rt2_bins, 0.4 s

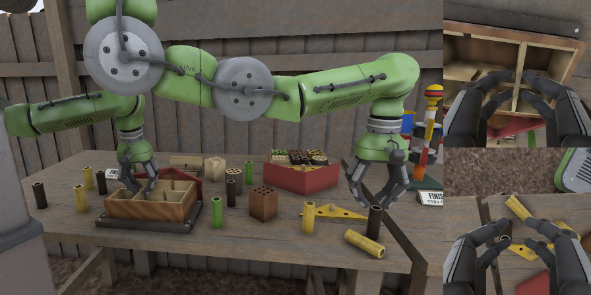R 421 -505 123, 0 0 -100, -40 92 0, 22, tips 18 -19 147, 18 19 146, -18 19 146, -18 -19 146. L 268 61 77, 11 4 -99, -49 87 -2, 14, tips 18 15 147, 18 -15 147, -18 -15 147, -18 15 147. Base. Camera -198 -526 404, 80 53 -29, 55 -84 -2

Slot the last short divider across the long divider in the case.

0 128 128 128 128 128 128 210 128 128 128 128 128 128 128 128 128 128 128 128 149 134 158 127 132 180 221 128 130 128 128 127 127 128 127 127 128 129 127 128 128 128
